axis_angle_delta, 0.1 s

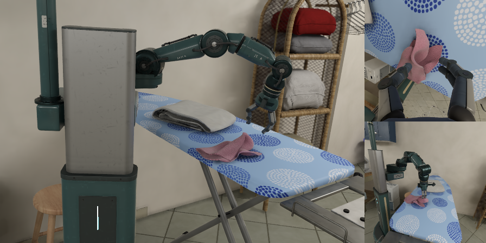R 63 -527 1011, 23 19 -96, -54 -79 -28, 50, tips 0 -33 122, 10 32 123, -10 32 123. Camera -1167 -163 1385, 95 -8 -29, -6 -100 6

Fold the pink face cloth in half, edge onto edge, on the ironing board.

position: 1.8 2.0 -1.2; rotation: -0.57 0.82 0.06 8.7; thumb: 0.0 0.0 0.0; index: 0.0 0.0 0.0; middle: 0.0 0.0 0.0
